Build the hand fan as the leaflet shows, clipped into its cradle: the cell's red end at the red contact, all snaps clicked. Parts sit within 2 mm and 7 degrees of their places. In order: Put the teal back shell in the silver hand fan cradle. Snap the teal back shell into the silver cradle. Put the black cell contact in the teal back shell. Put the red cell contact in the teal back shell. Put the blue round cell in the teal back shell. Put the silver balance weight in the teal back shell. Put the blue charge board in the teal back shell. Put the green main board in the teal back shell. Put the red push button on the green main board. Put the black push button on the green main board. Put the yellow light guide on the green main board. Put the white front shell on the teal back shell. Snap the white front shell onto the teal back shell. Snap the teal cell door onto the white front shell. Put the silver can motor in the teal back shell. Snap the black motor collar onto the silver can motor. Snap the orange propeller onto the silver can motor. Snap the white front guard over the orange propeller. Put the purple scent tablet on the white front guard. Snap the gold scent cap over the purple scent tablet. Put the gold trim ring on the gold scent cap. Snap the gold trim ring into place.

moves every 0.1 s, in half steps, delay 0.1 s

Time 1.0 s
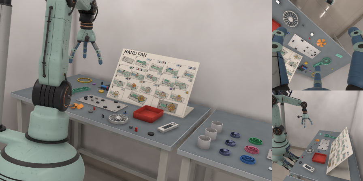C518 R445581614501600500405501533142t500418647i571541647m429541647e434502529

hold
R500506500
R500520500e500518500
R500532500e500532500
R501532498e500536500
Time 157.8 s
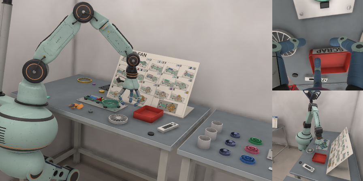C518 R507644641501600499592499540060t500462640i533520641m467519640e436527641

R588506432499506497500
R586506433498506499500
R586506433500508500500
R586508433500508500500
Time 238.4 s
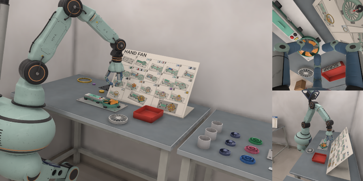C518 R482633687500600499600500490022t500481632i516510633m483509632e419522650

hold
hold
hold
hold
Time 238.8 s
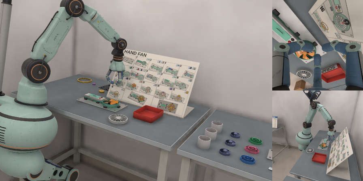C518 R482633690500600500600500490022t500481632i516510633m483509632e420522654

hold
hold
R503496480
R505494457500502500500t500494500i506503500m495504501
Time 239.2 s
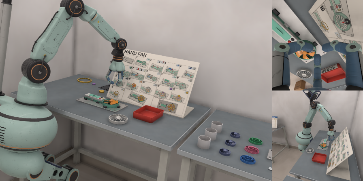C518 R482633690500600500600500490022t500481632i516510633m483509632e420522654

R507498432t500492500i507504500m493504501
R510506414500502500500
R513514400500504500500
R513518392
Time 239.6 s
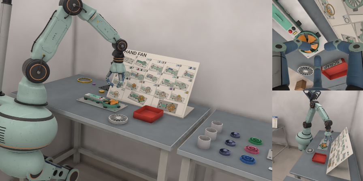C518 R484633677500600500599500489035t500474632i522513633m478512633e418519650

R512522391498502499500
R511524393498504499500
R513524394
R513526392498502499500
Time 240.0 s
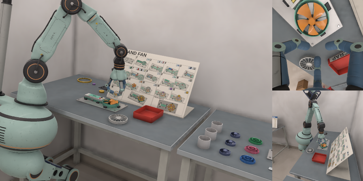C518 R486637653500600500599500486038t500473632i523514633m477513633e420518643

R512530390497504501500
R513532394
R511532406498504499500
R508530418
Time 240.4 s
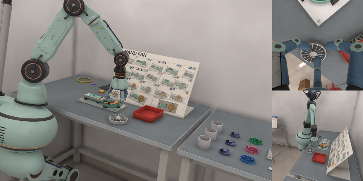C518 R489643630499600500599501485038t500473632i523514633m477513633e427520637

R506526443
R505524463
R502514482
hold
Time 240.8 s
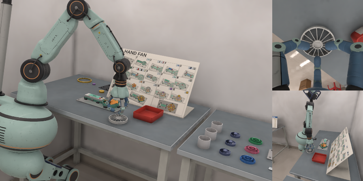C518 R490649617500600500599500483038t500473632i523514633m477513633e433523632

hold
hold
hold
hold
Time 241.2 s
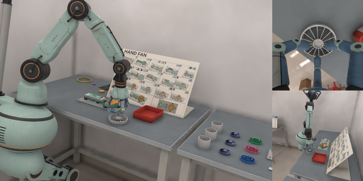C518 R490650616500600499599500483038t500473632i523514633m477513633e433523632

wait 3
R501512498
R503522499
R503524499500502500500
R500520500
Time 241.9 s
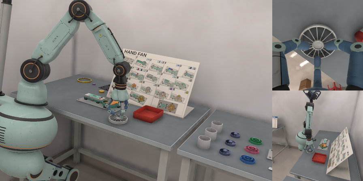C518 R491653616500600499599500483038t500473632i523514633m477513633e435524631

R500516500
R500512500
R500508500
R500506500
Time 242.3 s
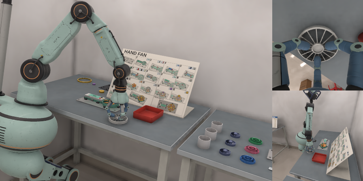C518 R491656616500600499598500482038t500473632i523514633m477513633e437526631

hold
Rm500501500
Rt500506500i495497500m504498500
Ri491495500
Ri494497500m504498500
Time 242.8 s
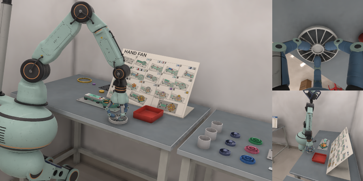C518 R491656616500600499598500482034t500475632i522513632m478512632e438526631

Rt500503500i496498500m504498500
Rt500502500i500500501m504498500
Rt500502500i501500500m504498500
Rt500503500m503498500
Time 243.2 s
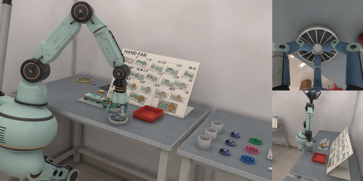C518 R491656616500600499598500482024t500480632i517510632m483510632e438526631

Rt500500499i498499499m501500499
Rt500501499i496497498m502499498
Rm502498498
Ri496498499
Rm502499499
hold
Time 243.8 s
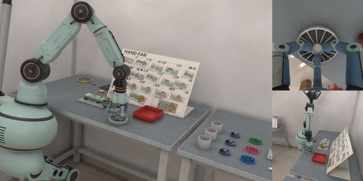C518 R491656616500600499598500482023t500480632i517510632m483509632e438526631

Rm503499499
Rt500502499
R500498500
R500496500
R500490500
R500484500
R500480500i497498498
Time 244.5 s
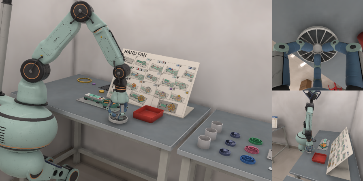C518 R491655616500600499598500482023t500480632i517510633m483509632e437525631

R500480500
R500486500
R500492500
R500496500
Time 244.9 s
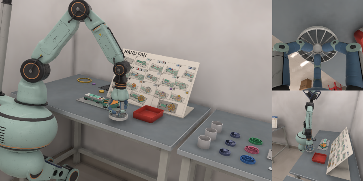C518 R491651616500600499598500482023t500480632i517510633m483509632e434524631

hold
hold
hold
R496490518
R491478537500502500500
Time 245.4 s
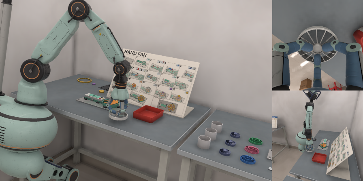C518 R491651616500600499598500482023t500480632i517510633m483509632e434523632

R484476562501504498500
R476480583503506499500
R473484599502508501500
R472486607500508500500
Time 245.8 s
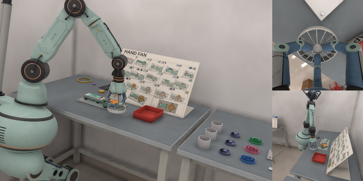C518 R487646631501600500598499479023t500480632i517510633m483509632e428520637

R471490609501508498500i497497497
R471494609503508499500i496497497m504498498
R472500601503506499500
R478506584502506501500i497497498
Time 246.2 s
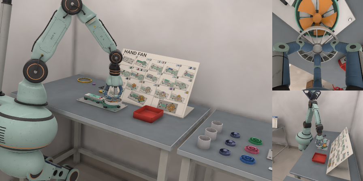C518 R481644654502600499596498473023t500480632i517510632m483509632e420518644

R484512562502504501500
R489516541
R495510519503502499500m503499498
Ri498498499
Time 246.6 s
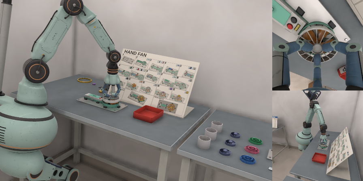C518 R478647666502600500596498471023t500479632i517510632m483509632e420520649

hold
Rm503499499
hold
R500506500499498504500
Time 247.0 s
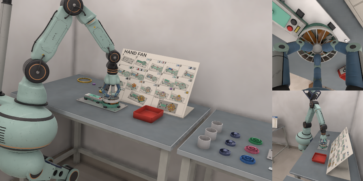C518 R478647666503600500595497470023t500479632i517510632m483509632e420520649

R503510499499496508500
R503512499
R500510500
R498506499
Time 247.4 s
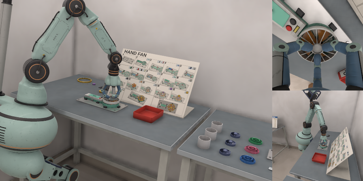C518 R478649666499600500596501472023t500479632i517510632m483509633e422521649

R500504500
hold
hold
hold
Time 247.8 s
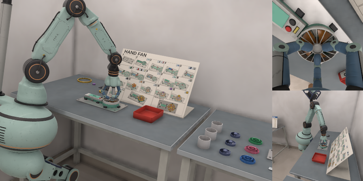C518 R478649666499600500596501472023t500479632i517510632m483509633e423521650

R500504500
R500510500
R500514500
R500518500i497498499
R500520500i497497499m503499499
R500524500i496498499
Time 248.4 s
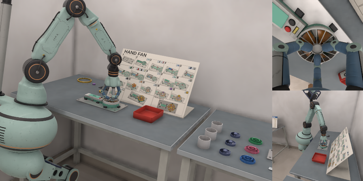C518 R478650666500600500596500472023t500479632i517510631m483509631e423522650

R500524500
R500524500
hold
R500524500
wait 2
R500518500
R500510500
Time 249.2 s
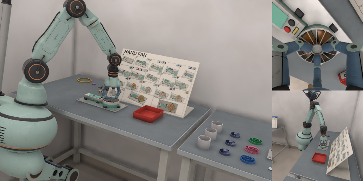C518 R478650666500600500596500472024t500479631i517510631m483509630e424522650

R500504500
R500498500t500502500i497499500m503499500
Rt500501499i499499499m501500499
Rt500499499i501501499m499501499
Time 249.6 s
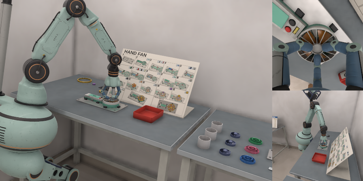C518 R478650666499600500596501472023t500479632i517509632m483509632e423522650

R500500500t500497499i502501499m498501499
hold
Ri502501500m497502500
Rt500499501i502502501m497502501
Ri502502501
hold
R500496500m499501501
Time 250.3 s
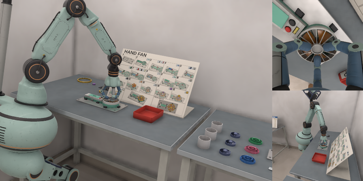C518 R478650666499600500596501472031t500476632i520512632m480511631e423522650

R500492500i501500501
R500486500
R500480500
R501474498
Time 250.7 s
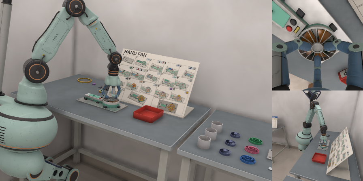C518 R478648666499600500596501472032t500476632i521512632m479512632e422521649

R501474498
R500484500
hold
hold
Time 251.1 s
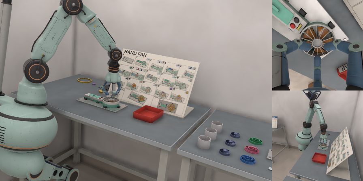C518 R478643666499600500596501472032t500476632i521512633m479512632e419519648

hold
R488494515
R474490531498502499500i499500500
R458492551t500505498i494497497m506497497
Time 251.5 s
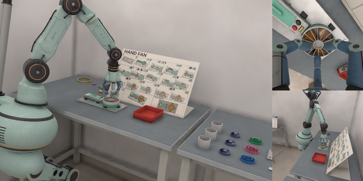C518 R476643668499600500596501472032t500476632i521512633m479512632e419519648

R448496566t500501500i499499499m501500500
R444498580t500506497i492495495m508495495
R440500589502502501500t500498501i501500501m499501501
R443504592t500504498i494497497m506497497
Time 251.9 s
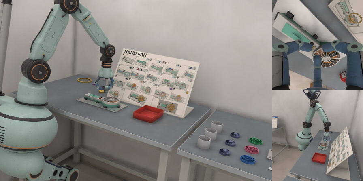C518 R465642684500600499596500471023t500480631i516509630m483509630e413518651

R447506594502502501500t500498502i503502503m497502503
R450506597i503502502
R453506600502502501500
R459508602
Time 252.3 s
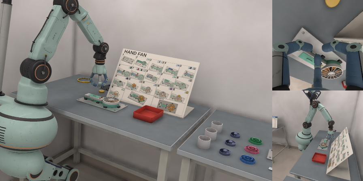C518 R454643704500600499595499469025t500479632i518510632m482510632e411519658

R463510602
R466510605502502501500
R471512602
R475512604500502500500
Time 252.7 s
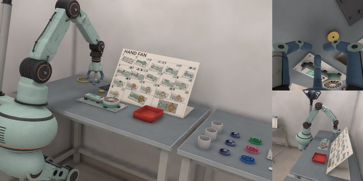C518 R446645726500600499595499468027t500478632i519511632m481511632e411525668

R478514607
R483514605502502501500
R488516604
R493516595
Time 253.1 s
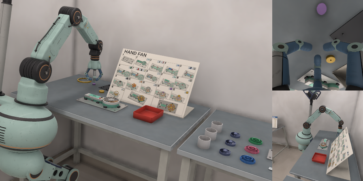C518 R442648749500600499594499467027t500478632i519511632m481511632e412536682

R496518582
R498518559502502501500
R499516538
R501510520
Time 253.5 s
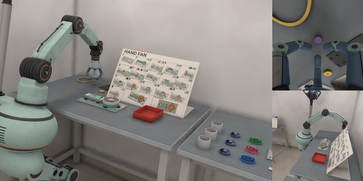C518 R441652765500600499594500466027t500478632i519511632m481511632e413548693

hold
hold
hold
R498510499501500498500
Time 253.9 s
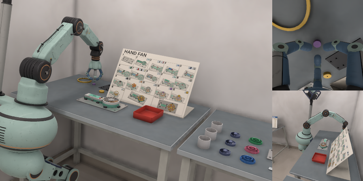C518 R441653767500600499594500466027t500478632i519511632m481511632e413551694

R498520499
R498524499
R500520500
R500514500
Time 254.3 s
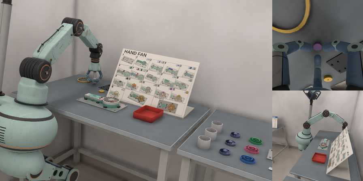C518 R441657766501600500594499466027t500478632i519511632m481511632e413552695

R501512498
R501508498
R500506500
hold
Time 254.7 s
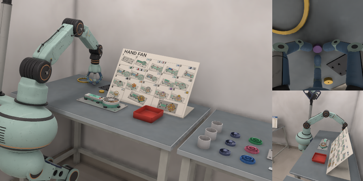C518 R441659766501600500594499466027t500478632i519511632m481511632e413553696

Rt500506500i496498500m504498500
hold
Ri496498500m504498500
Rt500504500i496497500m504497500
